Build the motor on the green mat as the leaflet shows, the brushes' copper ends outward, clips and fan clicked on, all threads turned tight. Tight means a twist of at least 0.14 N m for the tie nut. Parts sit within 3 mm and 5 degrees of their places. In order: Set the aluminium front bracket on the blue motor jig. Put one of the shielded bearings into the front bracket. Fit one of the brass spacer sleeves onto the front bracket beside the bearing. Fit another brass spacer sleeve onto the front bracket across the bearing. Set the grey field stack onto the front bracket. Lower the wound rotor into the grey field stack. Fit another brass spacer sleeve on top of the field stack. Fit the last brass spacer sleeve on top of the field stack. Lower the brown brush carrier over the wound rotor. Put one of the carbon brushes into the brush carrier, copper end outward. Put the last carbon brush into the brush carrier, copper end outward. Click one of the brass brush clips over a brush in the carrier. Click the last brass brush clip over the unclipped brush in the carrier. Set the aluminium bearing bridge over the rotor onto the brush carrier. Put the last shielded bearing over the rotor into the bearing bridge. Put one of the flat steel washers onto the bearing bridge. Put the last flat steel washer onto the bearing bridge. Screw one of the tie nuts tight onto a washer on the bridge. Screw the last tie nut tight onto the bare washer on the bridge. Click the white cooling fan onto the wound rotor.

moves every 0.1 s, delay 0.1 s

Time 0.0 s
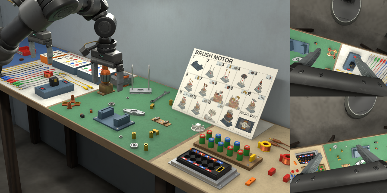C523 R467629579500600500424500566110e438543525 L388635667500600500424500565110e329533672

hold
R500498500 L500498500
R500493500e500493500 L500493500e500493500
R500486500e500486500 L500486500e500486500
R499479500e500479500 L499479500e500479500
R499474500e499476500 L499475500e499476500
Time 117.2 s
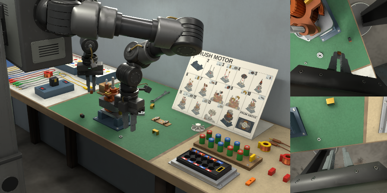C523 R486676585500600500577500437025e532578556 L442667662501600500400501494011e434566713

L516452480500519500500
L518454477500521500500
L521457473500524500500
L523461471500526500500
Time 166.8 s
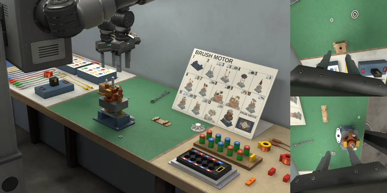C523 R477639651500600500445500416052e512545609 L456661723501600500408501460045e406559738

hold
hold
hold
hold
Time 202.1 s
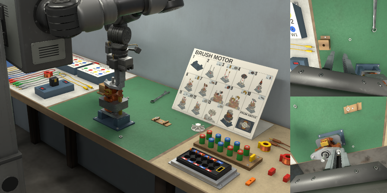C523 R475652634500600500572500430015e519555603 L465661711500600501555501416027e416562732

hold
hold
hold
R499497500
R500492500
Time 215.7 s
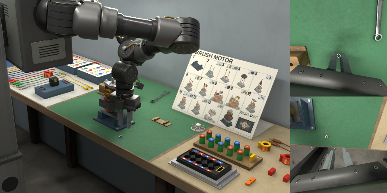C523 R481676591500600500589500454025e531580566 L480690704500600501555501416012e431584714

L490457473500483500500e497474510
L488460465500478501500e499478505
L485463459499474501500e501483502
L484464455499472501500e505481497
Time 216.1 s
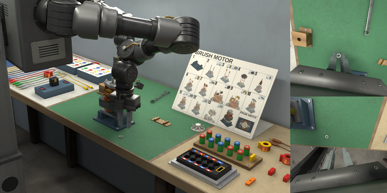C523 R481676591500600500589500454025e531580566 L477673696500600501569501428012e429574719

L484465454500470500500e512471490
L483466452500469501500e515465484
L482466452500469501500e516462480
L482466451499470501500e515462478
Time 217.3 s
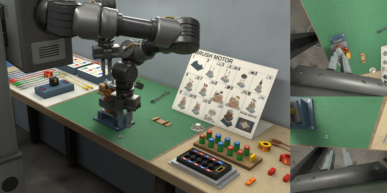C523 R481676591500600500589500454025e531580566 L460646648500600500596500527012e442549699

hold
hold
hold
hold
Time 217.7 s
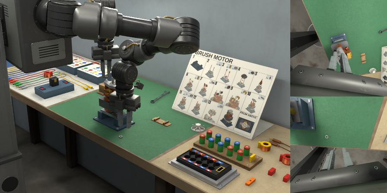C523 R481676591500600500589500454025e531580566 L460646647500600499596501528012e443549699

hold
L500501501
L500502503
L500503504
L500504504
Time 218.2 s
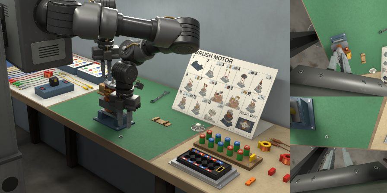C523 R481676591500600500589500454025e531580566 L460647648500600499596501528012e443550699

L500505502
L499506501
L499506500
L500506500
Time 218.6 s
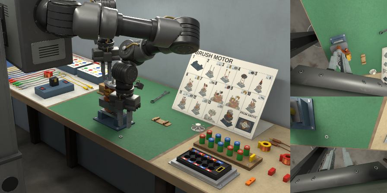C523 R481676591500600500589500454025e531580566 L460649649500600499596501528012e442551700

L500504500
L500500500
hold
hold
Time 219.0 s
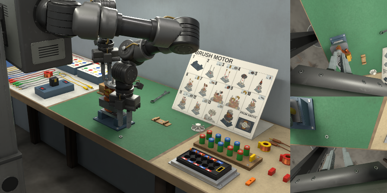C523 R481676591500600500589500454025e531580566 L460650649500600499596500528012e442552700

hold
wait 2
L500500500500503500500
L500501500500520500500
L500501500500539500500
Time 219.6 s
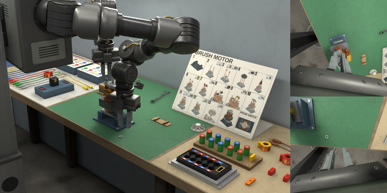C523 R481676591500600500589500454025e531580566 L460650649500600499596500527012e442552700

L500502500500552500500
L500502500500555500500
L500501500500555500500
L500501500500554499500
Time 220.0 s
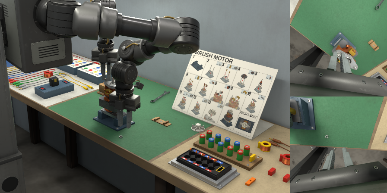C523 R481676591500600500589500454025e531580566 L460650649499600500594501466012e443550699

L500502500500554499500
L501502500500554499500
L501501500500555500500
L501501500500555500500
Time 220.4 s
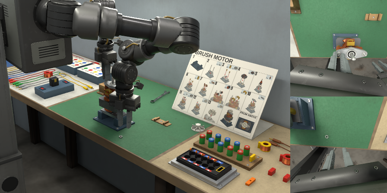C523 R481676591500600500589500454025e531580566 L460650649500600500548500412012e443548697

L501501500500555499500
L501502500500554499500
L501502500500555499500
L501502500500555500500
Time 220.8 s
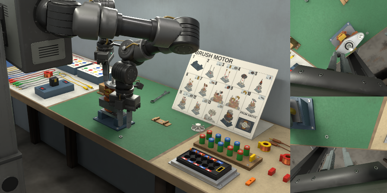C523 R481676591500600500589500454025e531580566 L460650649500600500476500403012e443545696

L501502499499554500500
L501501499499554500500
L501501499499554499500
L500501499500554499500
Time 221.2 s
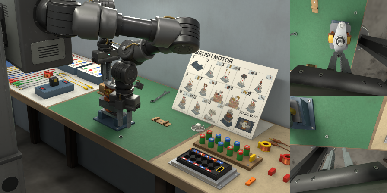C523 R481676591500600500589500454025e531580566 L460650649500600499416500445012e443543695

L500502499500554499500
L500502499500554500500
L500501499500554500500
L500501499499555500500
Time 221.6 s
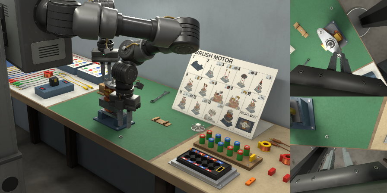C523 R481676591500600500589500454025e531580566 L460650649500600499401500515012e443540693

L500502499499555500500
L500502499499553500500
L500502499500538499500
L500502499500518499500
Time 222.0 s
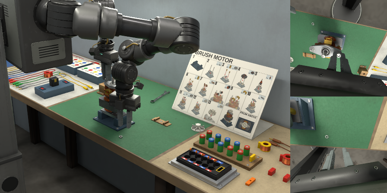C523 R481676591500600500589500454025e531580566 L460650649499600499437500578012e444538691

hold
hold
L500500500500500500509
hold
L500501499
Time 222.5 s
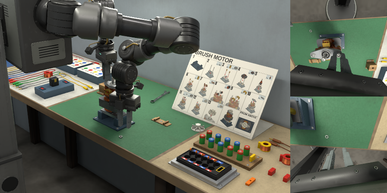C523 R481676591500600500589500454025e531580566 L460650649500600499451501587012e444537690

hold
L500501500500498500500
L500500501500480500500
L500500500500457500500
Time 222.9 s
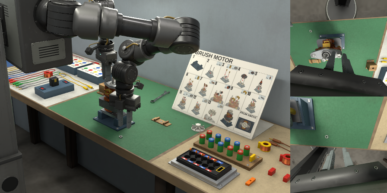C523 R481676591500600500589500454025e531580566 L460650649500600499450501587021e444537690

L500500500500441500500
L500501500500436500500
L500500500500435500500e499508508
L499500499500436500500
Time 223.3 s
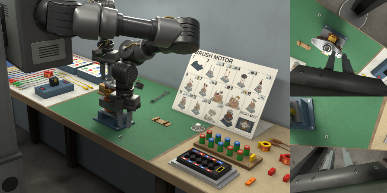C523 R481676591500600500589500454025e531580566 L460650649500600499406501535021e444541693

L499500500500436500500
L499501500500436500500
L500501500500436500500e500509504
L500500500500436500500
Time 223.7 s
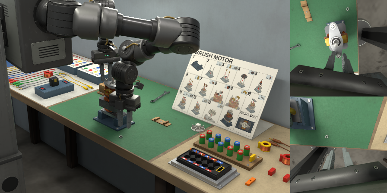C523 R481676591500600500589500454025e531580566 L460650649501600500413500451021e443545696

L500500500500436500500
L499500500500436500500
L500500500500436500500e500509503
L500500500500436500500
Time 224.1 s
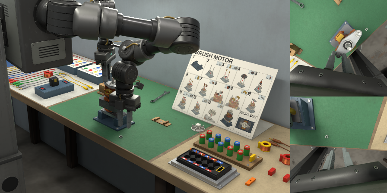C523 R481676591500600500589500454025e531580566 L460650649501600500482500402021e443549698

L500500500500437500500
L499501500500436500500
L500500500500436500500e500508501
L499500500500436500500
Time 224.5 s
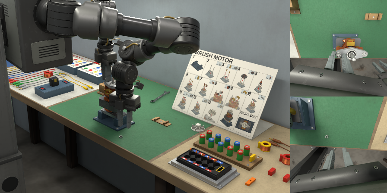C523 R481676591500600500589500454025e531580566 L460650649500600500555500416021e443553699

L499500500500436500500
L499501500500436500500e500501500
L500501500500436501500e501496497
L500500500500436500500
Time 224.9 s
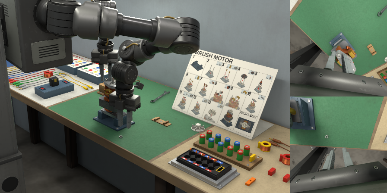C523 R481676591500600500589500454025e531580566 L459651649500600501600500499021e443556700

L500500499500436500500
L500500500500438500500e500500499
L500500500500455500500e501490496
L500499500500478500488
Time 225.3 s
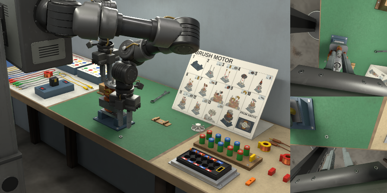C523 R481676591500600500589500454025e531580566 L460651648500600500566500575021e443556700

L499500499
hold
hold
L499501499500502500500
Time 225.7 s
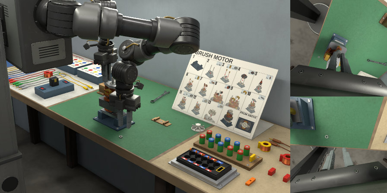C523 R481676591500600500589500454025e531580566 L460651649500600500550500587013e443554700

L499501499500520500500
L499501499500544500497
L499501499500560500497
L499501499500565500497e501488496
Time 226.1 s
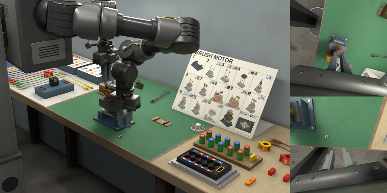C523 R481676591500600500589500454025e531580566 L460651649500600501571500571012e443553699

L499501499500566500497
L499501500500566500497
L499501500500565501497
L500501500500565501497e501489495
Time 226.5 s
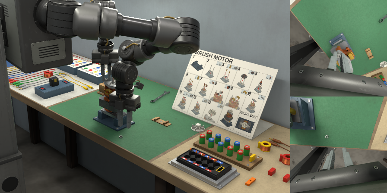C523 R481676591500600500589500454025e531580566 L460651649500600501600500491012e443549697

L500501499500564500500
L500501499500565500500
L500501499500565500500e501490494
L500501499499565500500
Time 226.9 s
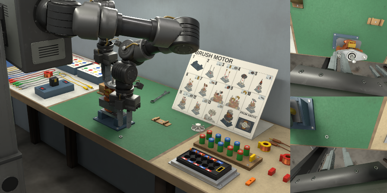C523 R481676591500600500589500454025e531580566 L460651649500600501565500424012e444545695

L500501499499564500500
L500501499500565500500e501489492
L500501499500566500500
L500501499500565500500e500500500
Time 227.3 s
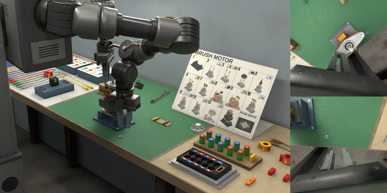C523 R481676591500600500589500454025e531580566 L460651649500600500482500402012e444541693

L500501499499565500497
L500501498499565500500
L500501498499565500500e500502501
L500501498500565500500
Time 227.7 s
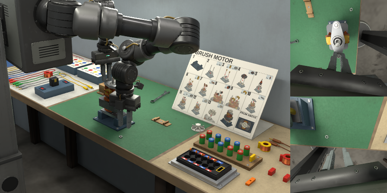C523 R481676592500600500589500454025e531580566 L460651649500600500408500462012e444540692

L499501498500565500497e500501501
L499501498500565500497e500504503
L499501498500565500500
L499501498499563501500
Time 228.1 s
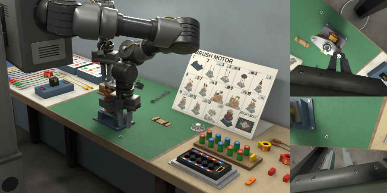C523 R481676591500600500589500454025e531580566 L460651649500600500412500547012e444540692

L499501498499545501500
L499501499500522500500
hold
hold
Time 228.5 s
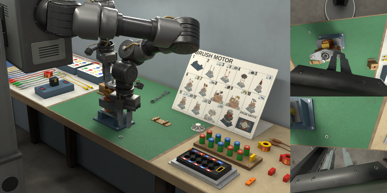C523 R481676591500600500589500454025e531580566 L460651649500600500456500590012e444539691

L500500500500500500500
hold
L500500500500500500497
hold
L500500500500499500509
L499500499
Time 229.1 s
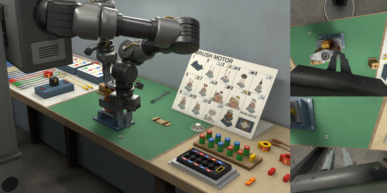C523 R481676591500600500589500454025e531580566 L460651649500600500457500590012e444539691

hold
hold
hold
L500500500500485500500
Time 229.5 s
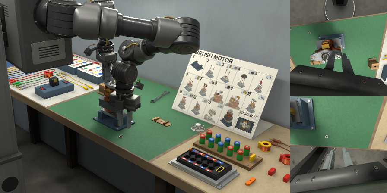C523 R481676591500600500589500454025e531580566 L460651649500600500456500590021e444539691

L500500500500461500500
L500500500499443500500
L500500500499436500500
L499500500500436500500e499509507
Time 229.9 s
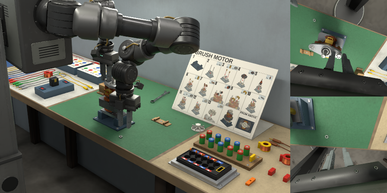C523 R481676591500600500589500454025e531580566 L460651649500600499416500555021e444542693

L500500500500435500500
L500500500500436500500
L500500500500436500500
L500500500500436500500e500508504
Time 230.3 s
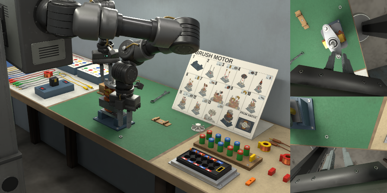C523 R481676591500600500589500454025e531580567 L460651649501600500404500471021e443546696

L500500500500436500500
L500500500500436500500
L499500500500436500500
L500499500500436500500
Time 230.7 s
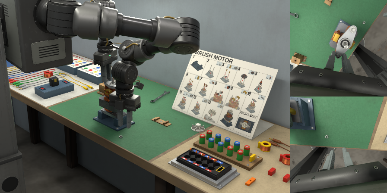C523 R481676591500600500589500454025e531580566 L460651649501600500461500408021e443550698

L500500500500436500500e500507501
L500500500500436500500
L499500500500436500500
L499499500500436500500
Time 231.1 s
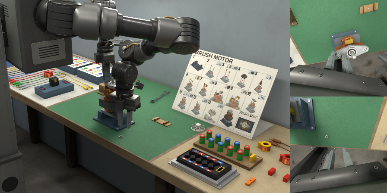C523 R481676591500600500589500454025e531580566 L460651649501600500535500406021e443553699

L499500500500435501500
L500500500500436501500e501497497
L500500500500435500500
L500499500501436500500e501498498
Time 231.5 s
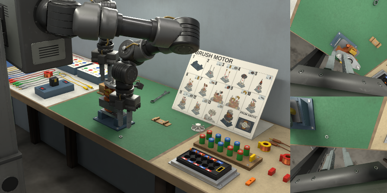C523 R481676591500600500589500454025e531580566 L460651649500600500597500477021e443556700

L500500499500435500500
L500500500500436500500e500497500
L499501500500436500500e500495500
L500499501500452500500
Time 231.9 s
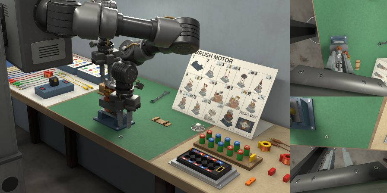C523 R481676591500600500589500454025e531580566 L460651649500600500580500560021e443556700

L500499500500475500488
L500500500
hold
hold
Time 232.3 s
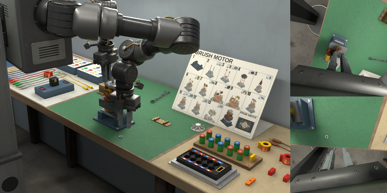C523 R481676591500600500589500454025e531580566 L460651649500600500556500583012e443556700

hold
L499501499500515500497
L499501499500539500497
L499501499500557500497e501491497
L499501499500564500500
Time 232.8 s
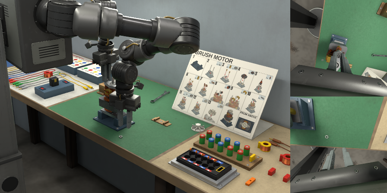C523 R481676591500600500589500454025e531580566 L460651649500600500572500569012e443555700

L499501499500565500497
L499501499500565500497e501489496
L499501499500565500497
L500501499500564500497
